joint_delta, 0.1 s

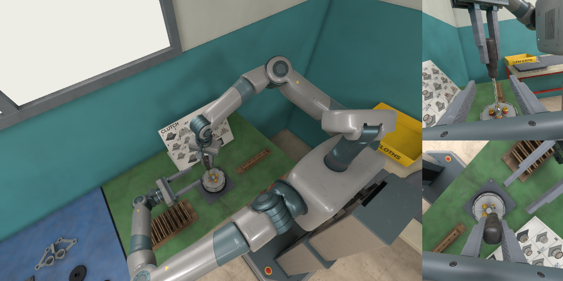R joints 124 -20 -105 82 127 -71 144, 425 266 274, 1 0 -100, 80 60 1, 29. L joints 41 84 -63 101 -6 76 -111, 430 348 231, -5 -100 -3, -100 5 0, 70. Torso joints 713. Base. Camera -1 473 1065, 53 -30 -80, -57 -82 -8

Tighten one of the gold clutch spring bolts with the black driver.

R495499500498500497606515 B500500500
